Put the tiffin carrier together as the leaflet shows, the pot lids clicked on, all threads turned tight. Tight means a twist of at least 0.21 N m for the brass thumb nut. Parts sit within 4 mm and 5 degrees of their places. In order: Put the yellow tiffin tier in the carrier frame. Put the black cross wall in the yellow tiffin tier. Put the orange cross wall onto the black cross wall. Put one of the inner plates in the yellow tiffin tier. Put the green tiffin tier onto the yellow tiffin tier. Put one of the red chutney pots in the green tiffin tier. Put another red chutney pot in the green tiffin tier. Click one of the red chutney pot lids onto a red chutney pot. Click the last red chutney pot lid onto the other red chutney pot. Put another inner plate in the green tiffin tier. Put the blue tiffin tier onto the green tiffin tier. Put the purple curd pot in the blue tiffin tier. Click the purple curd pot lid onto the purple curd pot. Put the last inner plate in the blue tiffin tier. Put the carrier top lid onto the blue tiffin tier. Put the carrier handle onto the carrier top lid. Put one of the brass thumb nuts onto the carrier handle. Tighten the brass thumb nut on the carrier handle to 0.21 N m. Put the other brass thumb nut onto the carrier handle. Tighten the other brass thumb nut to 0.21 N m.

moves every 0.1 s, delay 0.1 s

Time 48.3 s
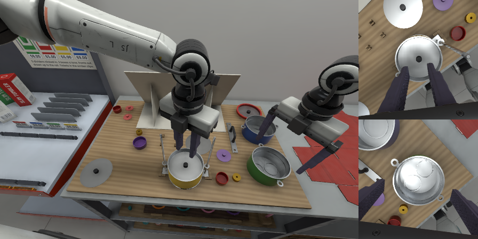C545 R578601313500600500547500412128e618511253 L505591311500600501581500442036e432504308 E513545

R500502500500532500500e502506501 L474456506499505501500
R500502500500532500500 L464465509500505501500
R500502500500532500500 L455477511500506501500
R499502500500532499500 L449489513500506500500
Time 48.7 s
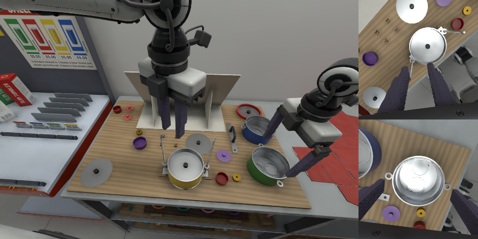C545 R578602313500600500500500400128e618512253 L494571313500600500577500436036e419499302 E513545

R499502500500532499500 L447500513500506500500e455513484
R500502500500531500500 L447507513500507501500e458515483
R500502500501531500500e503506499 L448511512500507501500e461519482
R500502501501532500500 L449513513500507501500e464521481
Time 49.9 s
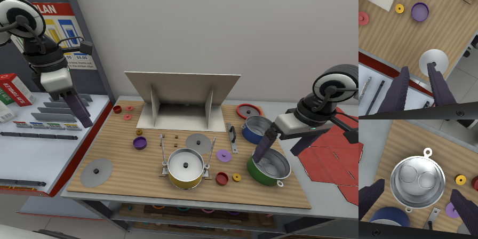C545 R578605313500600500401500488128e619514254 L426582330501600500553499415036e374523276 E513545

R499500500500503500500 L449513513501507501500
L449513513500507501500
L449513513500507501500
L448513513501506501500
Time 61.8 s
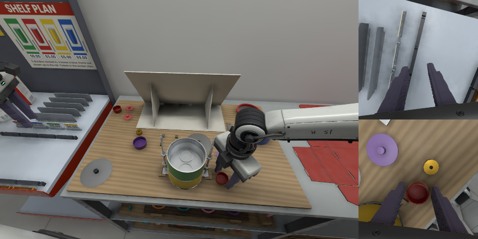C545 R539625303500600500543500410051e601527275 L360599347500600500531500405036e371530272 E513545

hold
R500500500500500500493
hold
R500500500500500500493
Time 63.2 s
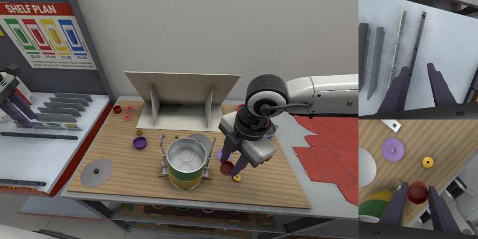C545 R539603304500600501543501410038e603515270 L360600347500600500531500405036e371530272 E513545

R500445500e498474489
R499445500499498499500e495474490
R490450500499491499500e489479497
R475460501500480500500e479485507
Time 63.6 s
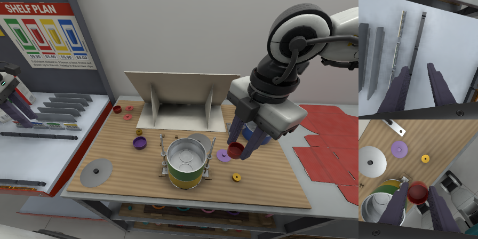C545 R538578303500600500544500410038e603504265 L360599347500600500531500405036e371530272 E513545

R462476502500472500500e470492516
R454494503500468500500e464500522
R452510503500467500500e463507524
R455521503500466501500e465513523
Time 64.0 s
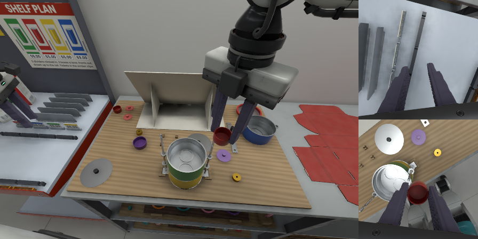C545 R524567304500600500574500433038e591500271 L360599347500600500531500405036e371530272 E513545

R463531503500467501500
R473541502501469501500
R483543501501475501500
R493536500500484501500
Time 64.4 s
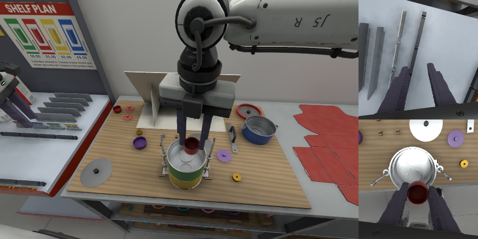C545 R508580305500600500597500477038e578508281 L360600347500600500531500405036e371530272 E513545

R498523500500492500500
R500509500
hold
hold
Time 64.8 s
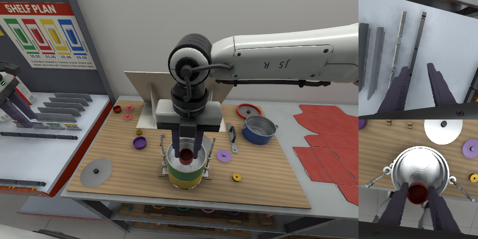C545 R505590305500600500600500492038e577514283 L360600347500600500531500405036e371530272 E513545

R500500500
R500503500
R500509500
R500517499
R500525500
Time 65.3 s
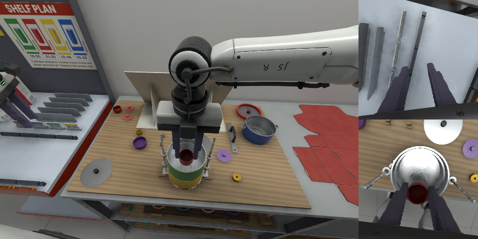C545 R506592305500600500600500492038e577515283 L360600347500600500531500405036e371530272 E513545

R500527500
R500523500
R500517500
R500512500
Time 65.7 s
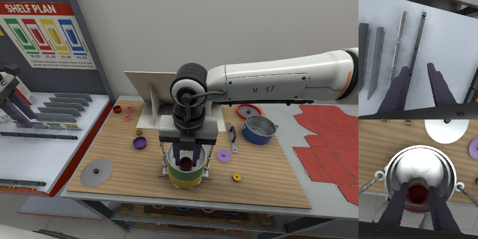C545 R505603305500600500600500492038e576521285 L360600347500600500531500405036e371530272 E513545

R500509500e501501500
R500509500
R500506500
R500503500
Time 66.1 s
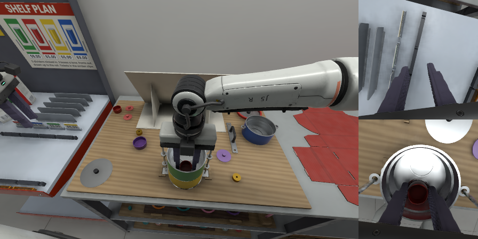C545 R505608305500600500600500492038e576522285 L360600347500600500531500405036e371530272 E513545

hold
R500500500
hold
R500500500500500500511 L500500500500501500522
hold
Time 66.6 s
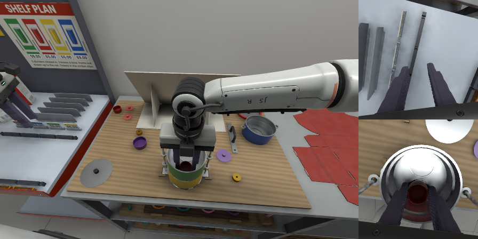C545 R505608305500600500600500492038e576523285 L360600347500600500530500405036e371530272 E513545

L500500500500500500500
hold
hold
hold
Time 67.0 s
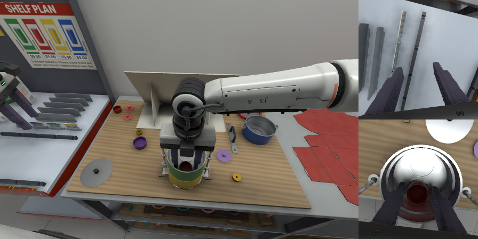C545 R505608305500600500600500492049e576523285 L360600347500600500530500405058e371530272 E513545

R500494500 L499501501500493500500
R500484500 L498503504500482500500
R500470500 L497503505500474500500
R500458500 L497503505500470500500
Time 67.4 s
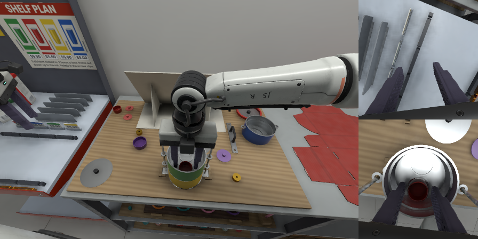C545 R505603305500600500600500492049e576521285 L360600348500600500546500411058e371530273 E513545

R499450500 L498503504500470500500
R499447500 L498502504500470500500
R504447501500501500500e503474490 L497502504500470500500
R511449502500503500500e507475488 L497503504500470500500
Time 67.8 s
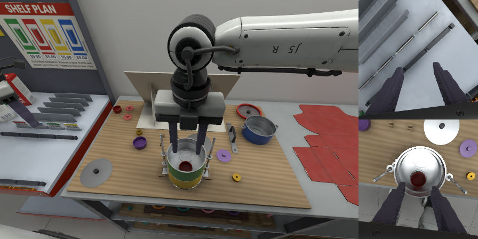C545 R505581305500600500600500492049e577512282 L359602349500600500581500441058e373530276 E513545

R523463504500506500500e516483488 L497503504500470500500
R538484507500508500500e529495487 L498503505500470500500
R549501510499509500500e538504486 L498504505500471500500
R553509511499510500500 L498506504500475500500
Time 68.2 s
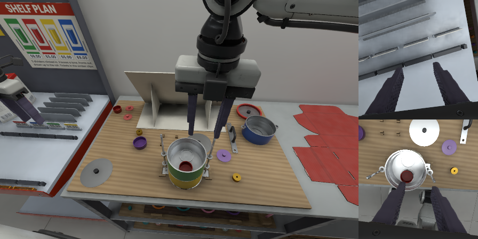C545 R518569308499600501598501482049e585504277 L357603351500600499599499483058e374530278 E513545

R552512510500511499500 L498505503501482500500
R552512509500511499500 L498503501
R552512510500512500500
R552512510500512500500
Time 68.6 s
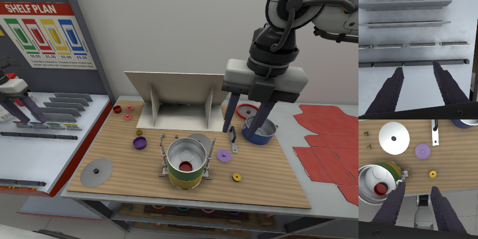C545 R544574313499600500593501464049e605510267 L357605352501600500600499504058e375530280 E513545

R552512510500512499500e525508481
R552511510500512499500e521505481 L500500500
R551511510500512499500
R552511510500512499500
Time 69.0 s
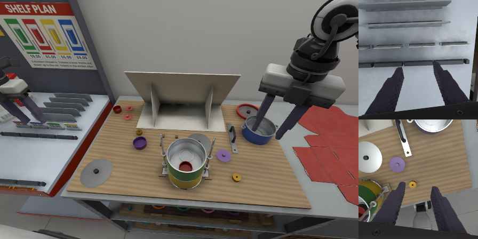C545 R567579317499600500585501448049e615514259 L357605352500600500600499504058e375530279 E513545

R552512510500512499500
R551514510500510500500
R546521509500509500500
R538531507500509499500
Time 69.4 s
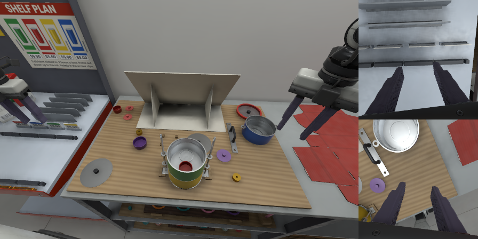C545 R586585320499600500577501436049e620518254 L357605352501600500600499504058e375530279 E513545

R525535505500507499500
R512531503501504499500
R503521501
R500509500
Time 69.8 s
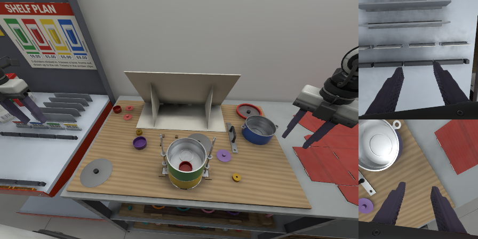C545 R595598322500600500571500429049e622525252 L357605352500600500600500504058e375530279 E513545

R500502500500500500500
hold
hold
B500500496
B500500484
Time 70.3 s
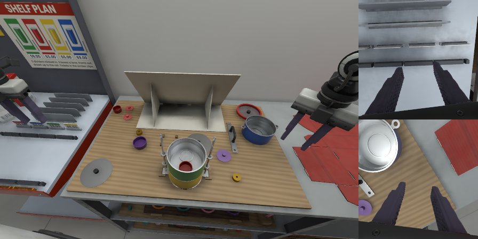C545 R596600322500600500571500429049e623526252 L357605352500600500600500504058e375530279 E513545

B500500468
R501500499 L502499501 B500500452
R502500499500501500500 B500500441
L501500501 B500500435
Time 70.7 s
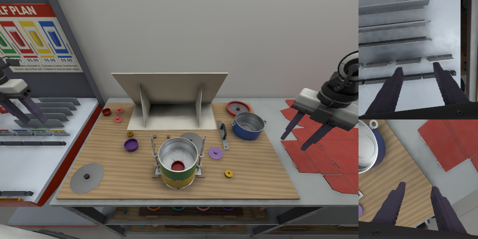C545 R596600322500600500571500429049e623526252 L357605352501600501600499504058e375530279 E513545

B500500433
B500500437
B500500446
B500500458
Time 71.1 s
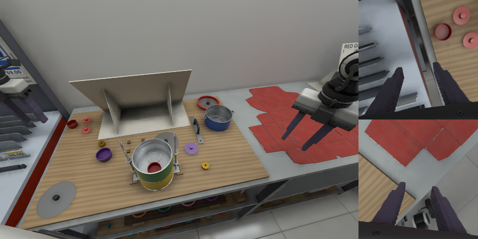C545 R596600322500600500570500429049e623526252 L357605353500600500600499504058e375530280 E513545

L499500499500500500500 B500500473
R499500500
R498500501 L498500499
Re498496502
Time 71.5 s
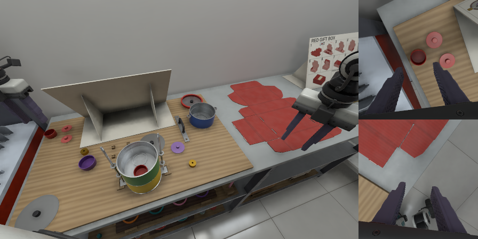C545 R596600322500600500570500429049e623526252 L357604352500600500600500504058e375530280 E513545

L500500500
hold
hold
hold
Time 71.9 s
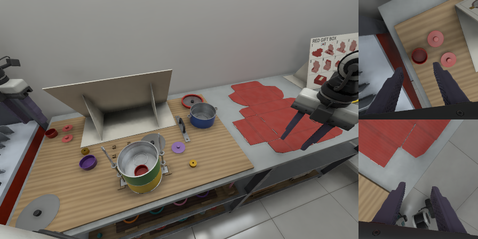C545 R595600322500600500570500429049e622525253 L357604352500600500600500504058e375530280 E513545

L501511500
L502522501
L502530501
L502532502
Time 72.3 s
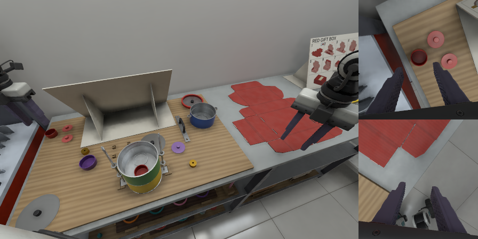C545 R595600322500600500570500429049e622525253 L357609352500600500600500504058e375531280 E513545

L502528501
L502523501
L500518501
L500514500
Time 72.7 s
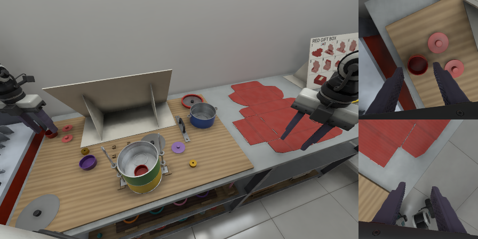C545 R595600322500600500570500429049e622525253 L358623353500600500600500504058e377536283 E513545

L500507500
L500502500
hold
hold
L500500500500501500493
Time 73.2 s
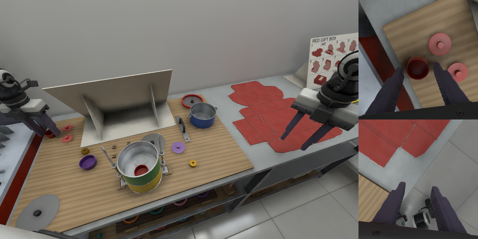C545 R595600322500600500570500429049e622525253 L358625353500600500600500504058e377537283 E513545

hold
L500500500500500500500
hold
L500500500500500500493
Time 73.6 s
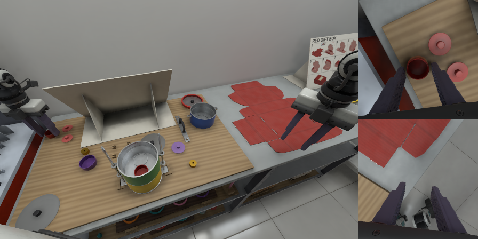C545 R595600322500600500570500429049e622525253 L358625353500600500600500503051e377537283 E513545

hold
L500500500500500500493
hold
L500500500500500500493
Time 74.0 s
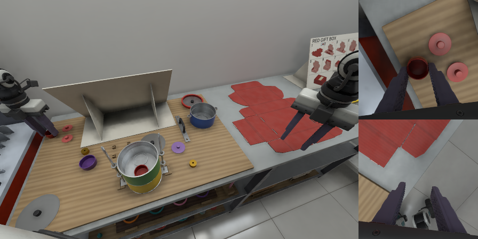C545 R595600322500600500570500429049e622525253 L358625353500600500600500503040e377537283 E513545

hold
L500498500500500500493
L500491500
L500482500
L500468500
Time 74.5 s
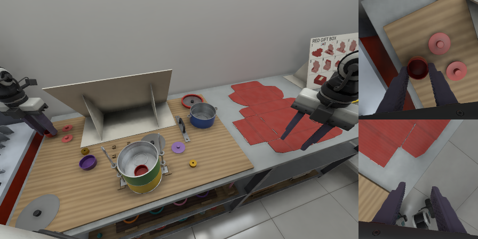C545 R595600322500600500570500429049e622525252 L358623353500600500600500503039e377536283 E513545

L500456500
L500450500
L500448500
L500447500e502483499
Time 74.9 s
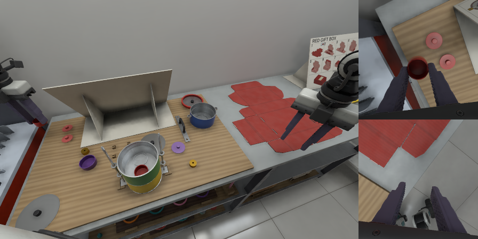C545 R595600322500600500570500429049e622525253 L358603353500600501600500503039e375531280 E513545

L501446499e504480502
L503446498499499500500
L507448497
L514450495499498500500
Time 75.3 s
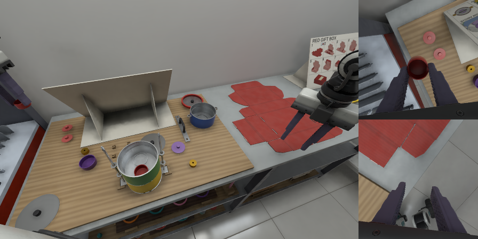C545 R595599322500600500570500429049e622525253 L359579352501600500600499504039e376523280 E513545

L521452493500498501500
L529458489500498500500
L536466486499497500500
L543476484499497499500
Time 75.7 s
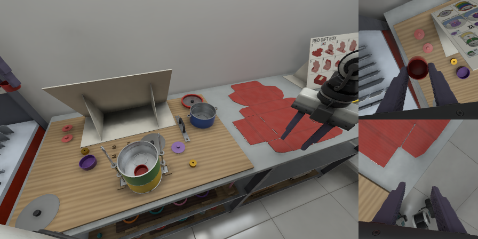C545 R595599322500600500570500429049e622525253 L369560349500600501600500507039e376518278 E513545

L548484482499497499500
L550492481499497499500
L551497481499497499500
L552501481499497499500e498499496
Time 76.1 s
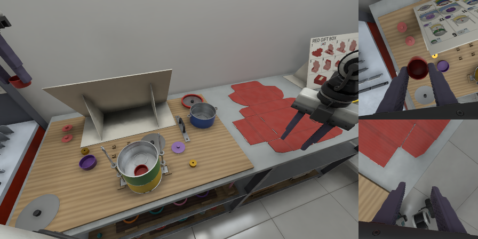C545 R595599322500600500570500429049e622525253 L390553341499600501599501512039e374518275 E513545

L552503481499497499500e500496498
L552503481500497498500
L552504481499497498500
L552504481499497498500
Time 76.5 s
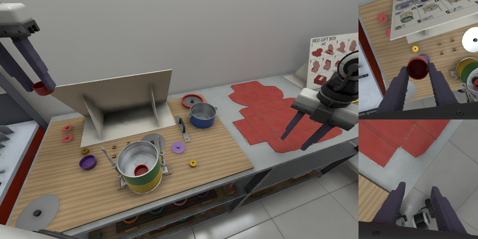C545 R595600322500600500570500429049e622525253 L414554332499600501598501517039e375516275 E513545

L553503481499497499500
L553503481499497499500e512485511
L552504481499497499500e514483512
L552507481499497498500e516484513
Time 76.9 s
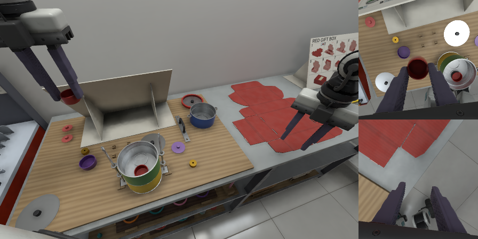C545 R595600322500600500570500429049e622525253 L434555324499600501598501521039e378512278 E513545

L551511481499498498500
L549518482499498499500
L546525484500497499500
L539535486500497498500
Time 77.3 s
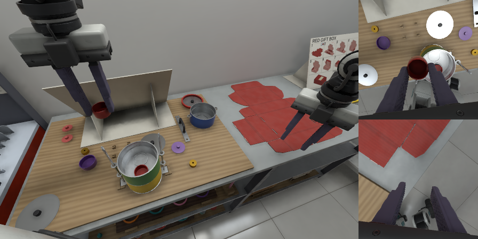C545 R595600322500600500570500429049e622525253 L455561316499600501597501525039e386506285 E513545

L531543489499498498500
L522549492e512506515
L515549495500498499500
L508541497
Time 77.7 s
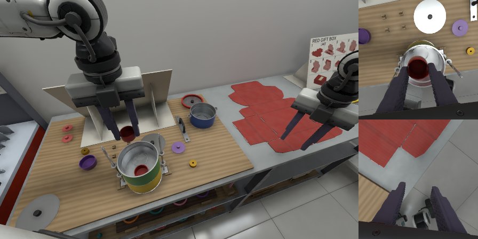C545 R595600322500600500570500429049e622525252 L466580312499600500596500528039e394506292 E513545

L503529498
L501515500
hold
hold
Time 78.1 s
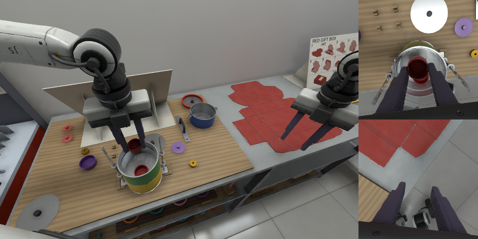C545 R595600322500600500570500429049e622525253 L468590312500600501596500529039e395510295 E513545

hold
L499506500
L498513501
L499522501
L500528501
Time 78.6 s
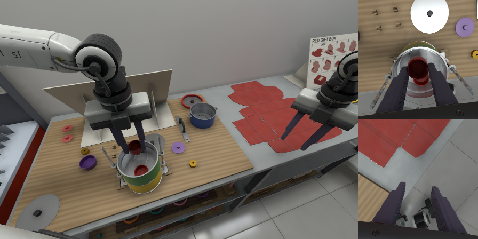C545 R595600322500600500570500429049e622525253 L467593312500600501596500529039e395511296 E513545

L500526500
L500520500
L500514500e501503502
L500510500e503501502
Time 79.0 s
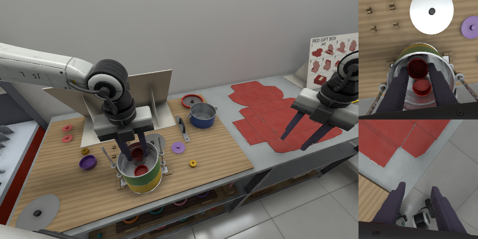C545 R595600322500600500570500429049e622525253 L467603312500600500596500529039e396516298 E513545

L501508500
L500508500
hold
L500502500
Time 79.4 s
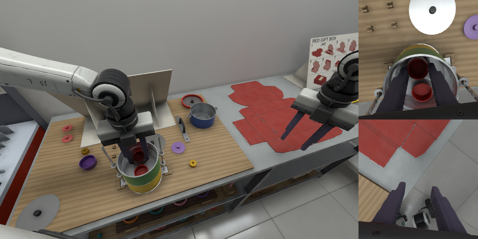C545 R595600322500600500570500429049e622525253 L468608312500600501596500529039e397517299 E513545

hold
hold
L500500500500500500511
hold
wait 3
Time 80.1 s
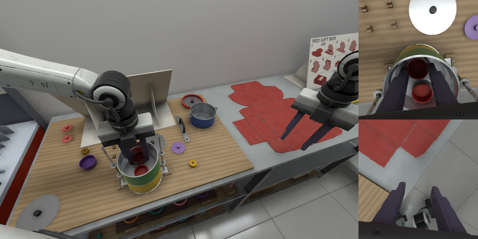C545 R595600322500600500570500429049e622525253 L468608312500600501596500529044e397517299 E513545

hold
L500498500
L500489500
L500477500
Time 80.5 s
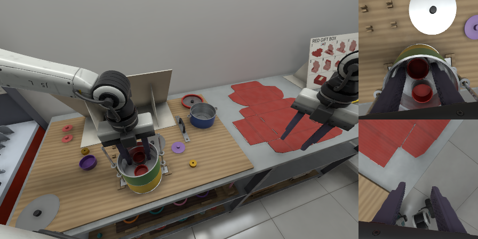C545 R595600322500600500570500429049e622525253 L468608312500600501596500529050e397517299 E513545

L498463501500499500500
L495453503500498500500
L490449506499498500500e490483484
L484450508499498500500e489485483
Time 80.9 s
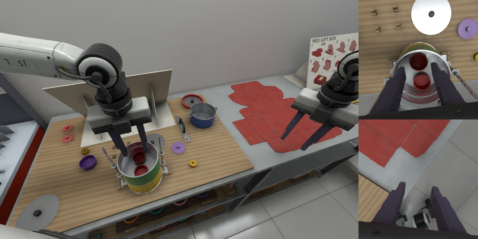C545 R595600322500600500570500429049e622525253 L467593313501600501595499530050e394512295 E513545

L478453512500498500500
L471458515500498501500
L465466518500497501500
L460472521500497501500
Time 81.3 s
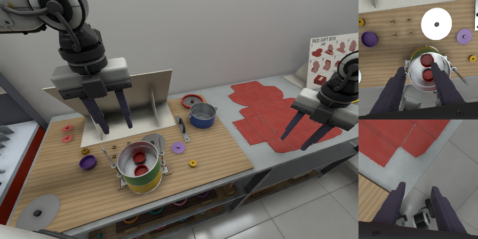C545 R595600322500600500570500429049e622525253 L457572318501600501594499533050e388508288 E513545

L456480524500497501500
L454486525500497500500
L453491525500497500500e489507489
L452493526500497501500e492505491
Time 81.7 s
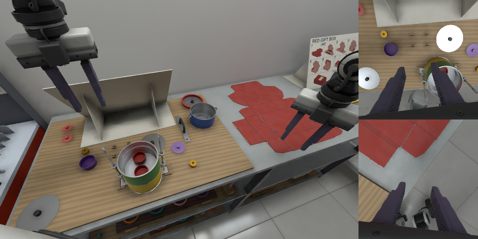C545 R595600322500600500570500429049e622525253 L439562327501600500593499538050e381512281 E513545

L452494526500496501500e495505495
L452495526500496501500e497503497
L452496526501497502500
L452495526501497502500
